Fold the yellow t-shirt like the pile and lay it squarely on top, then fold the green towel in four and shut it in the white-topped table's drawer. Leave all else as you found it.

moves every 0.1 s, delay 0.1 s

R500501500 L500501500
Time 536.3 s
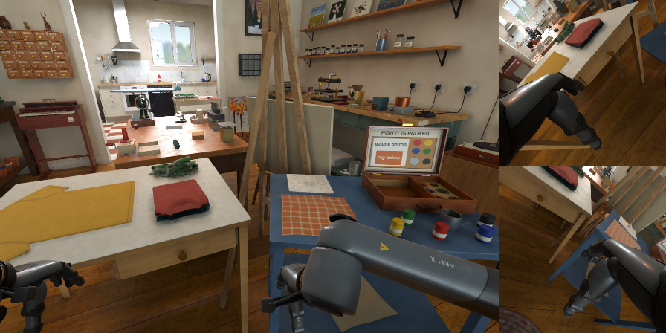C523 R521618335500600501492499600096t517487622i529606624m506607625r482607621e610576284 L403610329500600501508501400096t517513622i529394623m506393625r482393621e379597224 E495523

E510505
E534517
E568534
E600549
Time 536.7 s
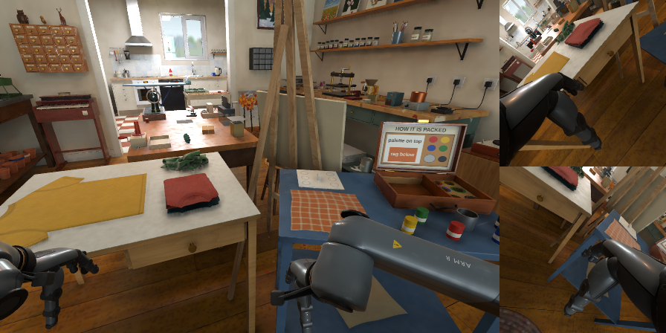C526 R534616332501600500503500600096t517487622i529606624m506607625r482607621e616575271 L415609340500600500497500400096t517513622i529394623m506393625r482393621e380596239 E502526

E621559
E624561
E610554
E580539
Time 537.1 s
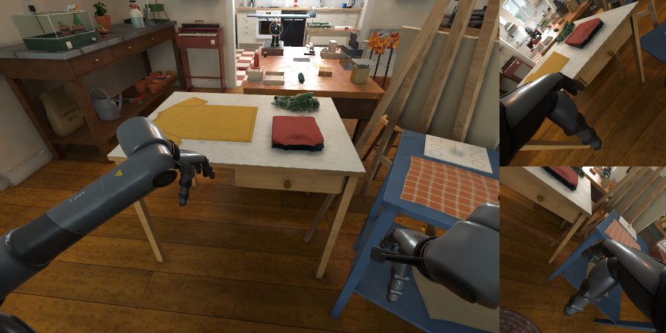C540 R581611304501600500551500586096t517487622i529606624m506607625r482607621e623569210 L481603368500600500449500414096t517513622i529394623m506393625r482393621e401590297 E531541

hold
hold
hold
hold
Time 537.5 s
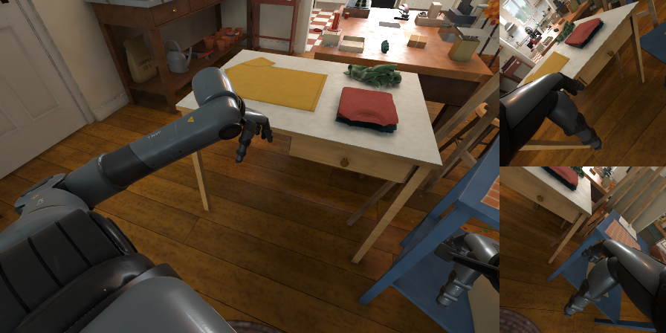C545 R592609291501600500564500577096t517487622i529606624m506607625r482607621e619567192 L503601370500600500436500423096t517513622i529394623m506393625r482393621e412589312 E540545

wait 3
R500500500 L500500500
R500496500e500493500 L500496500e501493502
R500489500e500486500 L500489500e500486501
R500483500e500479500 L500482500e500480501
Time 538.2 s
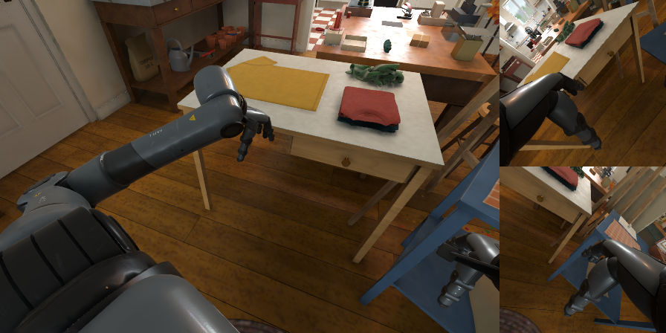C545 R592609291501600500564500577096t517487622i529606624m506607625r482607621e619567192 L503601370500600500436500423096t517513622i529394623m506393625r482393621e413589313 E540545

R500478499e501475501 L500478499e501477502
R500473500e501474501 L500474500e501475504
R500475500e501476501 L500476500e501476503
R500480500e500477501 L500479500e501477502
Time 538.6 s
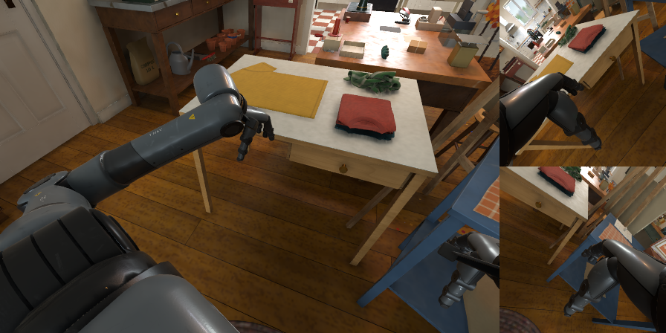C545 R592607291501600500564499577096t517487622i529606624m506607625r482607621e619566192 L503599370500600500436501423096t517513622i529394623m506393625r482393621e413587313 E540545

R500480500e500477501 L500480499e501477502
R500479500e501476501 L500480500e500477502
R500481500e500478500 L500482500e500479502
R500483500e500479500 L500482500e501480501
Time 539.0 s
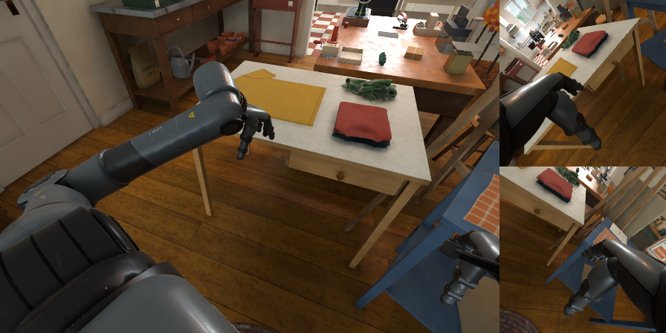C545 R592607291501600500564499577096t517487622i529606623m506607625r482607621e619566192 L503599370500600500436500423096t517513622i529394623m506393625r482393621e413588313 E540545

R500481500e500478500 L500481500e501478501
R500480500e500477501 L500480500e500476501
R500479500e500476501 L500480500e500476502
R500481500e501477500 L500480500e500477502
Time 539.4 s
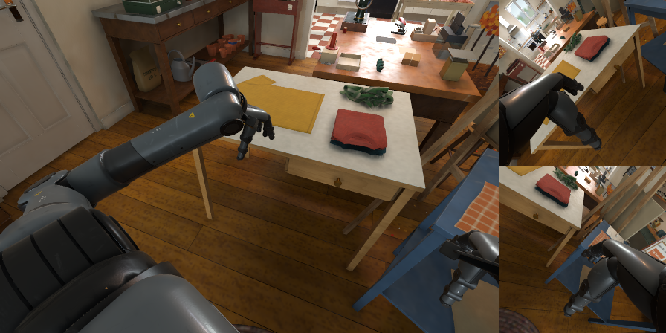C545 R592607291501600500564500577096t517487622i529606624m506607625r482607621e619566192 L503600370500600500436500423096t517513622i529394623m506393625r482393621e413587313 E540545

R500483500e500478500 L500483500e500479501
R500488500e500481500 L500488500e500481499
R500494500 L500494500
L500499500
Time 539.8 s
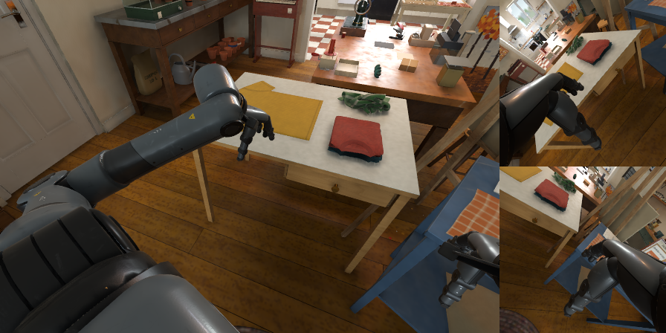C545 R592609291501600500564499577096t517487622i529606623m506607625r482607621e619567192 L503601370500600500436500423096t517513622i529394623m506393625r482393621e413589313 E540545

hold
hold
hold
hold
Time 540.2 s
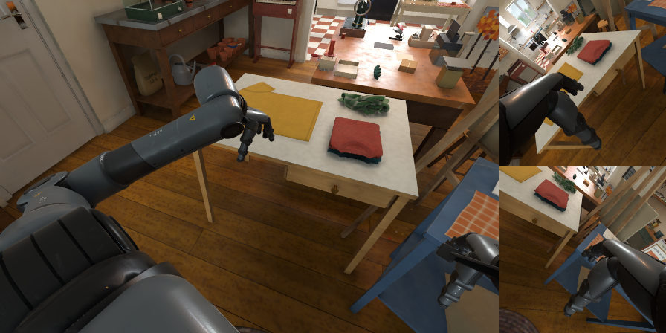C545 R592609291501600500564500577096t517487622i529606623m506607625r482607621e619567192 L503601370500600500436500423096t517513622i529394623m506393625r482393621e413589313 E540545

B500500504
R500501500 B500500512
B500500524
L498501500 B500500536
R498501501 B500500546
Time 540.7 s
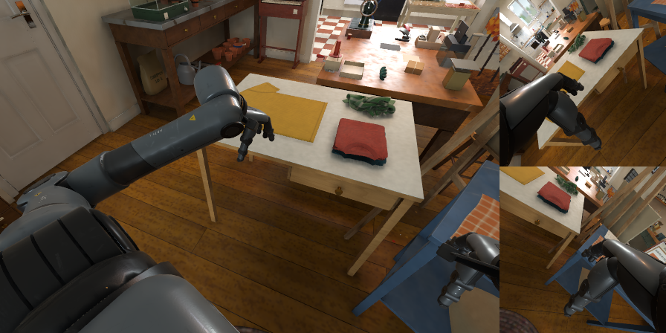C545 R592609291501600500564500577096t517487622i529606623m506607625r482607621e619567194 L503601370500600500436500423096t517513622i529394623m506393625r482393621e411589311 E540545

B500500555
B500500562
L499501500 B500500569
B500500574
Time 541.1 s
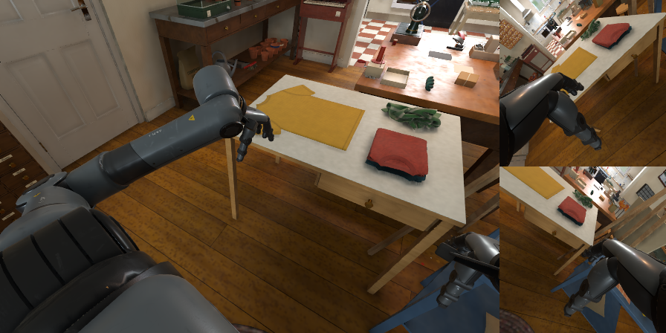C545 R591609291501600500564500577096t517487622i529606623m506607625r482607621e619568196 L503601370500600500436500423096t517513622i529394623m506393625r482393621e410589310 E540545

R499500501 B500500578
B500500580
B500500581
B500500580
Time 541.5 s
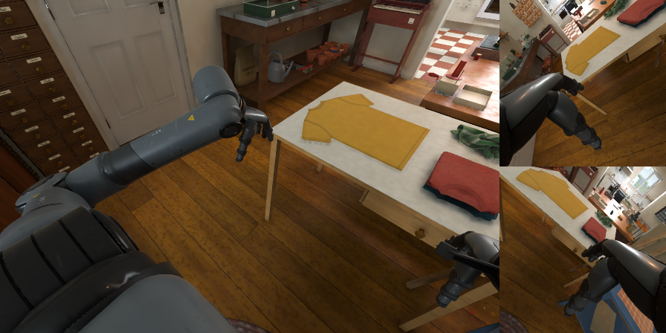C545 R591609291501600500564500577096t517487622i529606623m506607625r482607621e619568193 L503601370500600500436500423096t517513622i529394623m506393625r482393621e412589312 E540545

B500500577
B500500572
B500500566
B500500559
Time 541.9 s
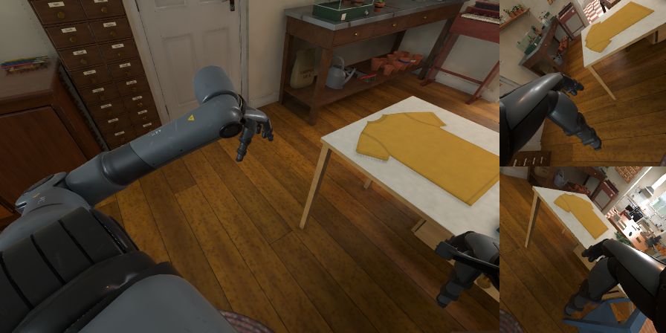C545 R591609291501600500564500577096t517487622i529606623m506607625r482607621e620568196 L503601370501600500436500423096t517513622i529394623m506393625r482393621e410589310 E540545

R501501499 B500500550
L501501500 B500500540
B500500530
B500500519
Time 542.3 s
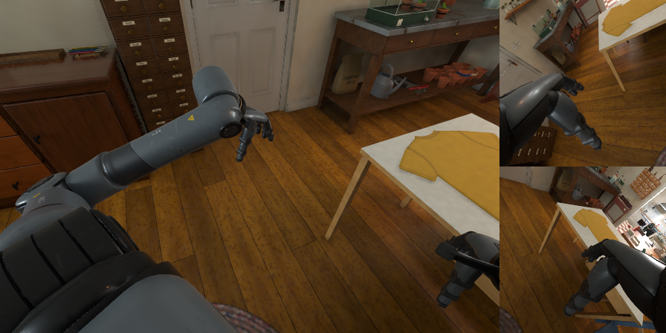C545 R592609291501600500564500577096t517487622i529606623m506607625r482607621e619567194 L503601370501600500436501423096t517513622i529394623m506393625r482393621e412589311 E540545

R501501499 L501501499 B500500508
R501501498 L502501499 B504500501
B510500499
R501502501 B519500499
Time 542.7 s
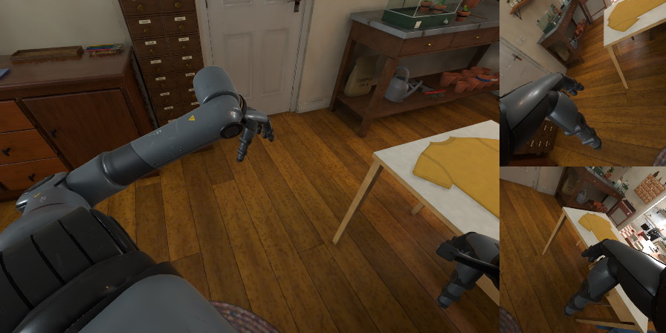C545 R592608291501600500564499577096t517487622i529606623m506607625r482607621e620567193 L504601370501600501436501423096t517513622i529394623m506393625r482393621e414589314 E540545

B527500499
B535500500
B541500500
B548500500
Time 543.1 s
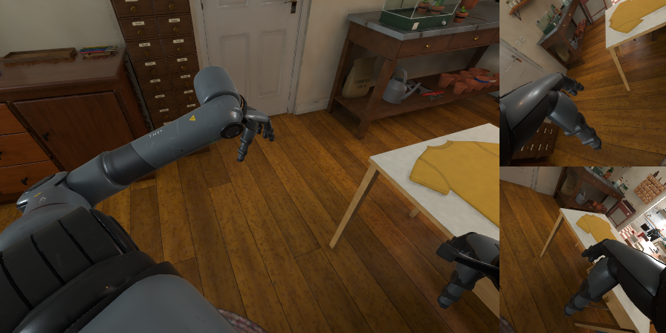C545 R592609291501600500564499577096t517487622i529606623m506607625r482607621e621567194 L503601370501600500436501423096t517513622i529394623m506393625r482393621e414589315 E540545

B554500500
B559500500
B563500500
B567500500
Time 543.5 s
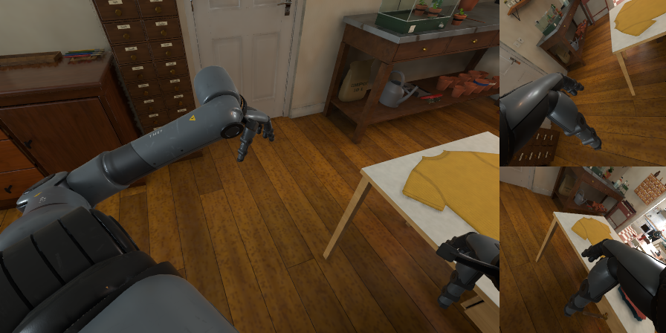C545 R592609291501600500564499577096t517487622i529606623m506607625r482607621e621567195 L503601370500600500436501423096t517513622i529394623m506393625r482393621e415589315 E540545

B570500500
B571500500
B572500500
B571500500
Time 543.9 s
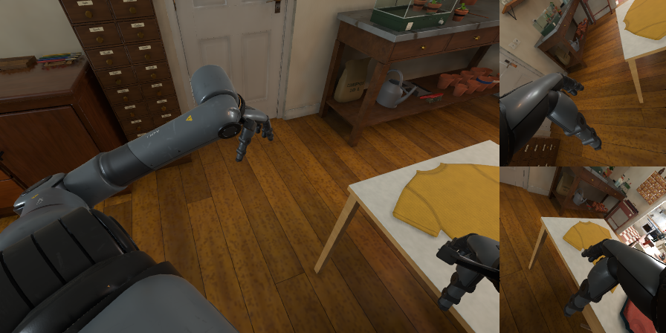C546 R588609287500600499564501577096t517487622i529606623m506607625r482607621e616564186 L500602366499600499436499423096t517513622i529394623m506393625r482393621e407587306 E540545

B569500499
B567500499
B564500498
B561500500
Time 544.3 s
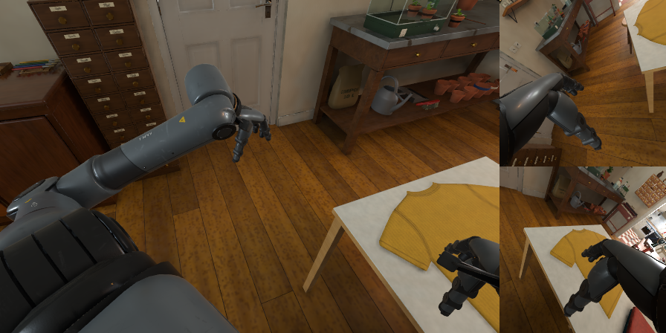C545 R588607287501600501564499577096t517487622i529606623m506607625r482607621e616565187 L500599366501600501436501423096t517513622i529394623m506393625r482393621e408588307 E540545

B556500501
B551500500
B544500500
B538500500
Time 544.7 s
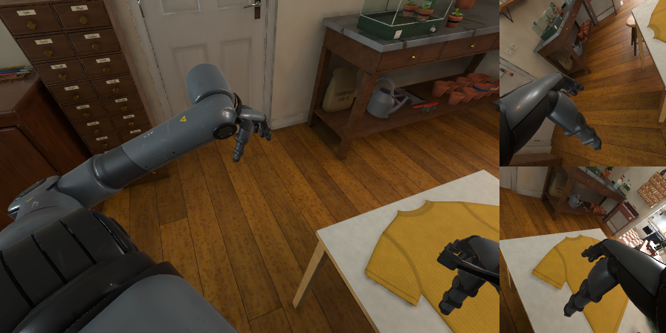C546 R588608287501600500564500577096t517487622i529606623m506607625r482607621e617564188 L500600366500600500436500423096t517513622i529394623m506393625r482393621e408588307 E540545

B530500500
B523500500
B514500500
B506500499
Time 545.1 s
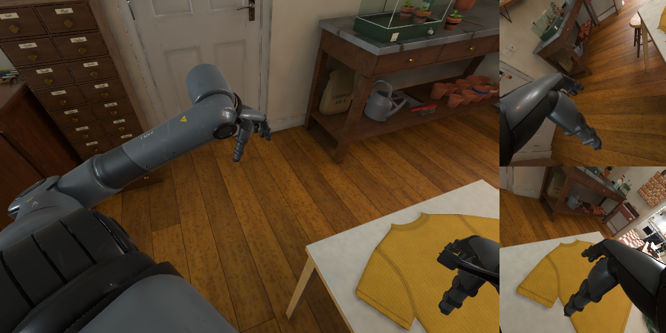C546 R588608287500600500564500577096t517487622i529606623m506607625r482607621e615564186 L500600366500600500436500423096t517513622i529394623m506393625r482393621e407588305 E540545

B501500493
B500500481
R500500498 B500500465
R501501498 L501501499 B500500450
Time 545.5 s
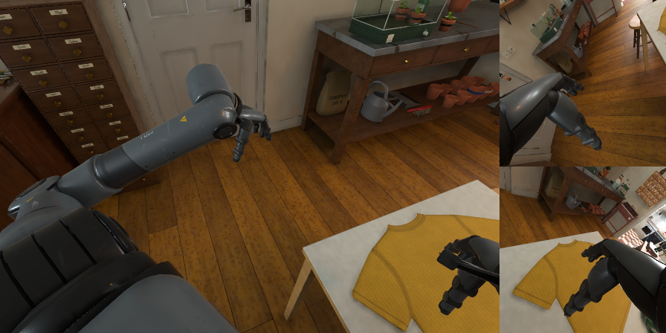C546 R588607287501600500564499577096t517487622i529606623m506607625r482607621e616564186 L500600366500600500436500423096t517513622i529394623m506393625r482393621e407588306 E540545

B500500439
L501500498 B499500433
R501501500 L501501500 B499500427
R500501498 B500500425
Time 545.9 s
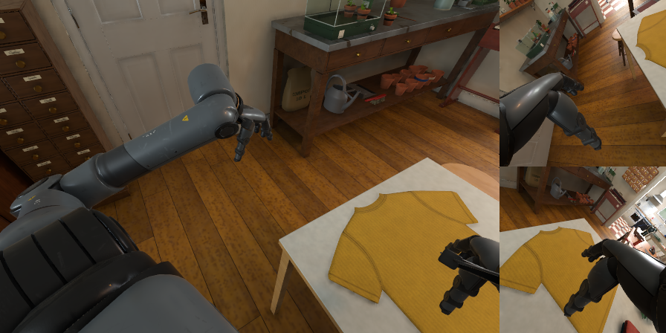C545 R589608287501600500564500577096t517487622i529606623m506607625r482607621e616564186 L501600367500600500436500423096t517513622i529394623m506393625r482393621e408588307 E540545

B500500427
B500500433
B500499441
B501499453
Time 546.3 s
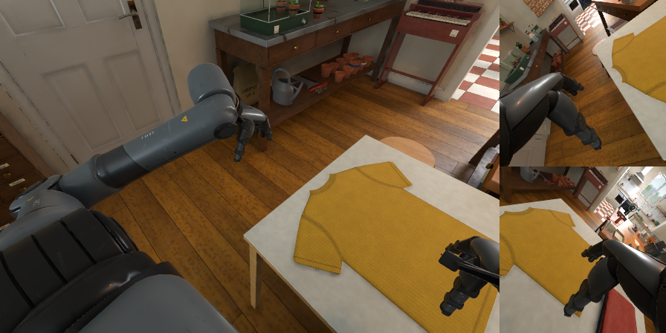C545 R589608286501600500564499577096t517487622i529606623m506607625r482607621e615564183 L500600366500600500436500423096t517513622i529394623m506393625r482393621e409588308 E540545

B500499466
R499500499 L497501498 B500499481
R498500499
hold
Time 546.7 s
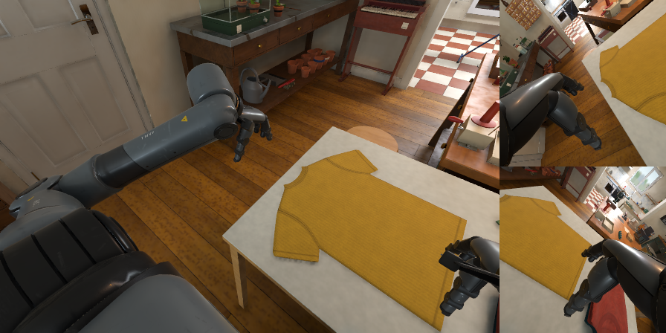C546 R588608286500600500564500577096t517487622i529606623m506607625r482607621e615564185 L500600366500600500436500423096t517513622i529394623m506393625r482393621e407588306 E540545

L498501500
hold
R500500499 L499500498
hold
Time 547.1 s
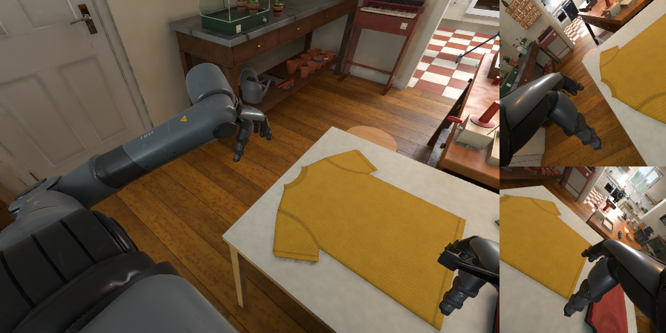C546 R588608286501600500564500577096t517487622i529606623m506607625r482607621e615564185 L500600366500600500436500423096t517513622i529394623m506393625r482393621e407588305 E540545

hold
hold
L498500499 B500500500 E495501
R500501498 E475505
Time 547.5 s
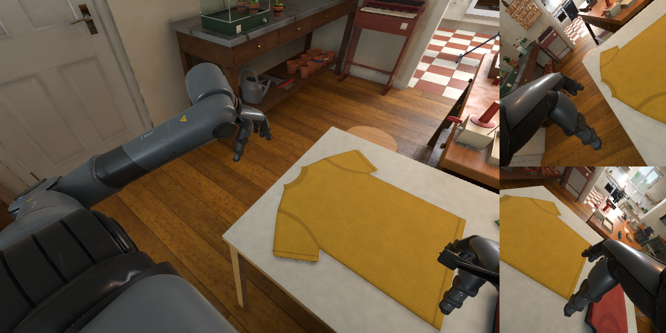C546 R588608287501600500564500577096t517487622i529606623m506607625r482607621e615564186 L500600366500600500436500423096t517513622i529394623m506393625r482393621e407588306 E540545

E443510
E410516
E388520
E384521
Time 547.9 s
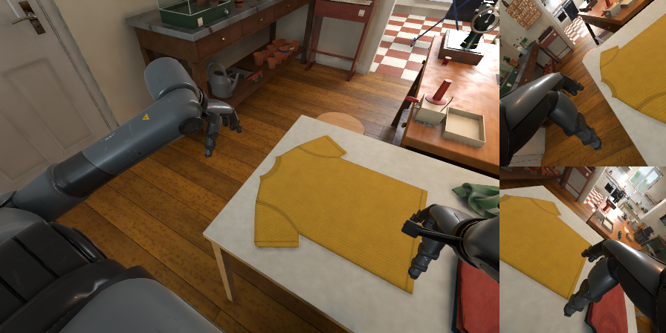C548 R571607307501600500543500590096t517487622i529606623m506607625r482607621e622563216 L465599363500600500457500410096t517513622i529394623m506393625r482393621e391587281 E526547

E398518
E428512
hold
hold
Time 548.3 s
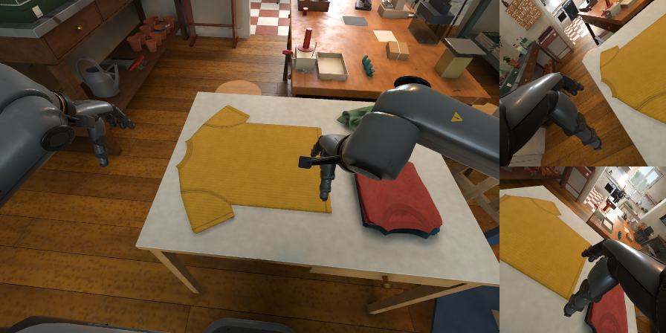C553 R534605330501600500503500600096t517487622i529606623m506607625r482607621e617562267 L415597339500600500497500400096t517513622i529394623m506393625r482393621e379585234 E502552

hold
hold
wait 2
L501501498r500501500
R501502499t500506502i499494501m500494500r501494500 L503503497t500495502i499506501m500506500r501506500
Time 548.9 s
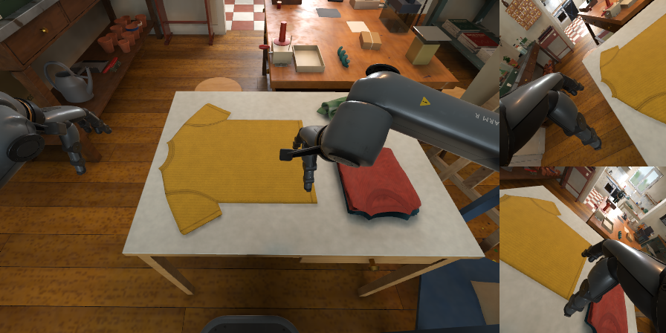C553 R531605332501600500500500600096t517487622i529606623m506607625r482607621e616562272 L411597336500600500500500400096t517513622i529394623m506393625r482393621e379585230 E500552

R501504499t500511502i499489501m500488500r501488500 L506505495t500489502i499511501m500512500r501512500
R503508500t500512501i499489501m500488500r501488500 L510510493i499511501m500512500r501512500
R504511501t500512500i499488500m500488500r501489500 L515514492t500489500i499512500m500512500r501512500
R506515502t500510500i499488500m500488500r501488500 L521519490t500490500i499512500m500512500r501512500
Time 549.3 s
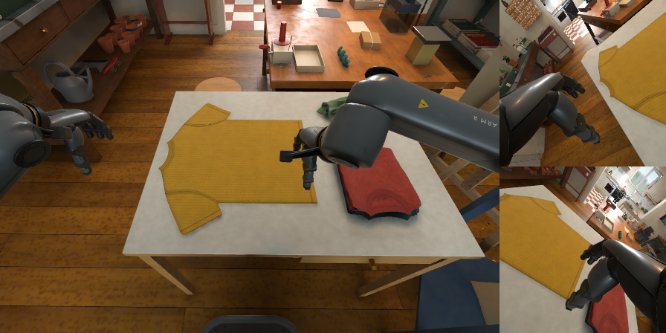C553 R531607332501600500500500600080t517499624i528594625m506595625r483595621e616563271 L414600334500600500500500400080t517502624i528406625m506405625r483405621e380586228 E500552

R506518503t500511500i499489500m500488500r501488500 L526523488t500490500i499511500m500512500r501512500
R507521503t500513500i499489500m500488500r501488500 L529526486t500489500i499511500m500512500r501511500
R507522503t500505500i500499500m500500499r500495500 L530527486t500489500i500505500m500505500r500505500
R507522503t500514498i500493499m500498499r500496500 L529527486i500504500m500505500r500504500
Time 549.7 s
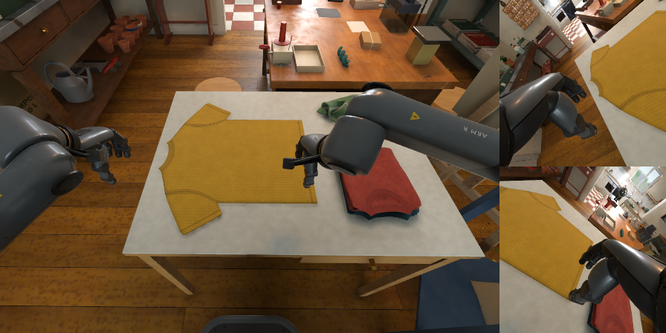C553 R534616334501600500500500600052t517512624i527580625m506581625r484580621e617565269 L426610330500600500500500400053t517490624i527420625m506419625r484420621e382589226 E500552

R508522504t500501500i500497500m500497500 L529527486i500505499
R507521504t500502500m500498501 L529528486t500501500i500502500
R507521503t501512498i499491499m500494500 L529528486500501500500t500497500i500503500m500502500
R507522503t500499500i500499500m500500501 L529527486t500499500i500499501m500500499
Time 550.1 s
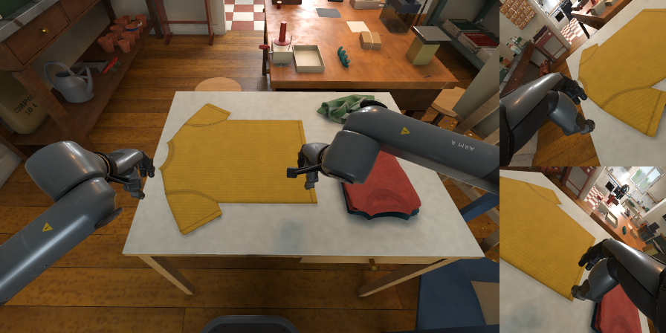C553 R536625336501600500500500600045t517517624i526577625m506580625r485578621e618567267 L438621325500600500500500400045t517485624i526424625m506423625r485422621e385594225 E500552

R507522503i500502500m500498500 L529527486t500499500i500499500m500499500
R507521504 L528527487m500499500
R506519503500501501500 L527526487
R506516502 L523522489
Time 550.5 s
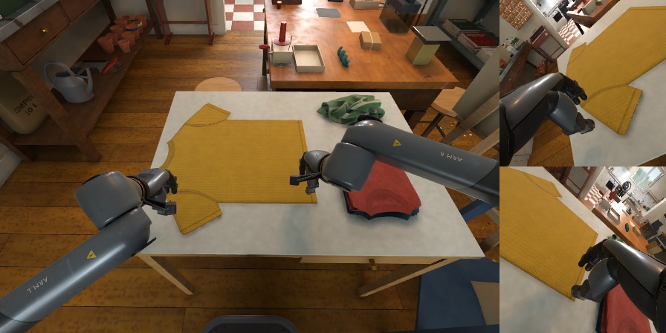C553 R539634339500600500500500600044t517517623i526577625m506577625r485578621e617570265 L451632320500600500500500400044t517483624i526423625m506422624r485422621e390600226 E500552

R504513501500500500500 L518517491
R503509501 L511512493
R502506500 L507508495
hold
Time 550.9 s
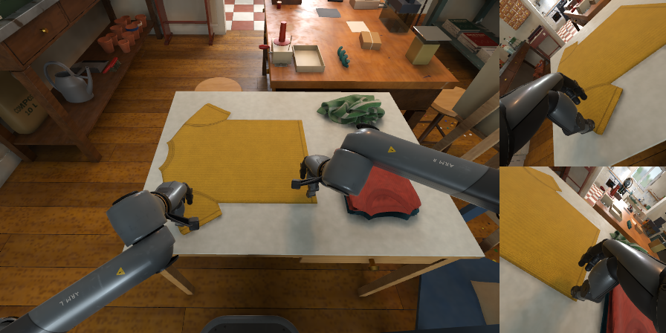C553 R541639340500600500500500600045t517516623i526577625m506577625r485578621e617571265 L457639317500600500499500400044t517483624i526423625m506422624r485422621e393603225 E500552

hold
hold
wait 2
R501500498 L500502497e500501512
R501501497
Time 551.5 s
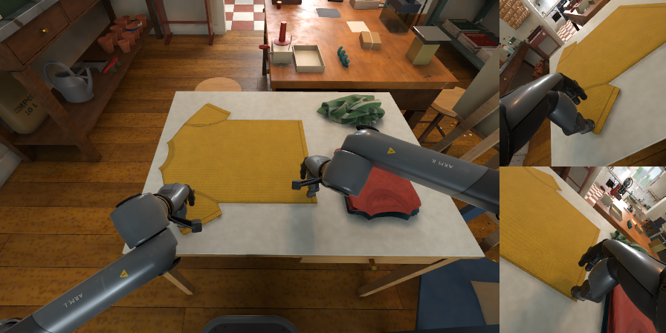C553 R541639340500600500500500600045t517516623i526577625m506577625r485578621e617571265 L458639317500600500499500400044t517483624i526423625m506422624r485422621e393604225 E500552

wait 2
R500500499
hold
R500502499 L499503498
R500505499 L499505499
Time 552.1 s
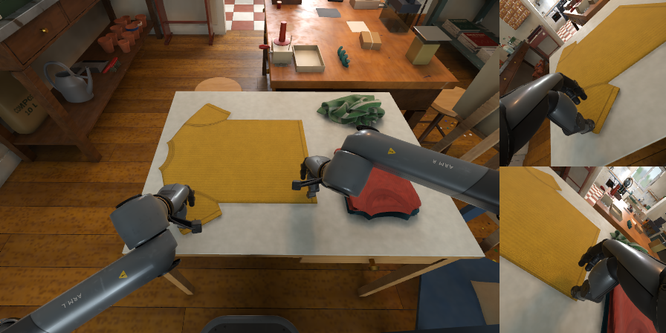C553 R541639339500600500500500600045t517516623i526577625m506577625r485578621e617571265 L458639316500600500499500400044t517483624i526423625m506422624r485422621e392603226 E500552

R500508500 L499508500
R500509501 L499510500
R499510501 L499511499
R499510500 L499510499
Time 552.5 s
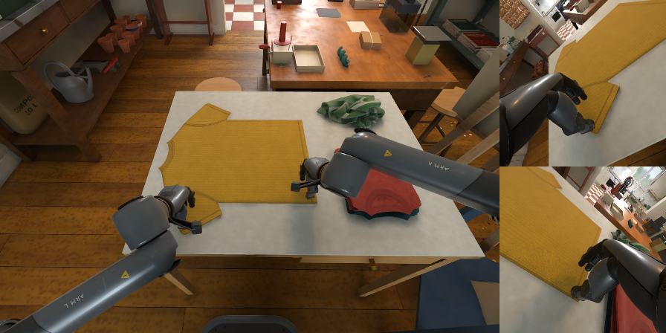C553 R541642340500600500500500600045t517516623i526577625m506577625r485578621e616573265 L457642317500600500499500400044t517483624i526423625m506422624r485422621e392603225 E500552

R500509500500501500500 L499508500
R500506500 L500506499
R500503499
L500502498
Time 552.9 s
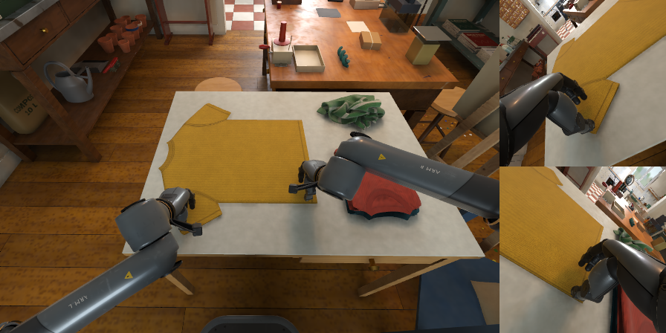C553 R540645341500600500501500600045t517516623i526577625m506577625r485578621e616575266 L457645317500600500499500400044t517483624i526423625m506422624r485422621e393603224 E500552

hold
hold
R501501499 L500502499
R501503499 L500503499
R500504499 L500504499
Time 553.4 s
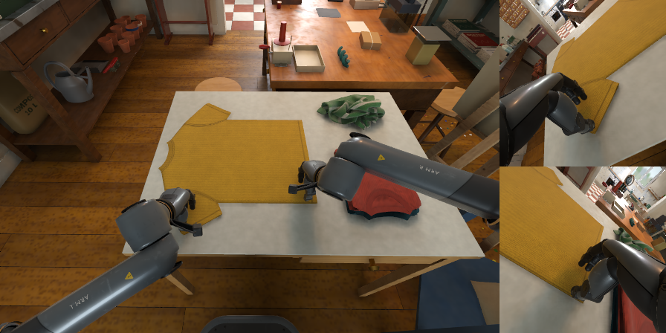C553 R540645341500600500501500600045t517516623i526577625m506577625r485578621e616575266 L457646317500600500499500400044t517483624i526423625m506422624r485422621e393603224 E500552

R500504499 L500504498
R501504498 L500504498
R501504498 L500505498
R500504498 L500505498
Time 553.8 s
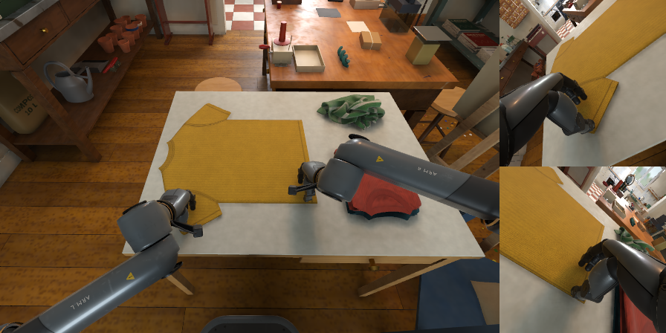C553 R540647341500600500501500600045t517516623i526577625m506577625r485578621e615576266 L457647317500600500499500400044t517483624i526423625m506422624r485422621e393604224 E500552

R500504499 L500504499
R501504499 L500504499
R501504499 L500504499
R500504498 L500505498
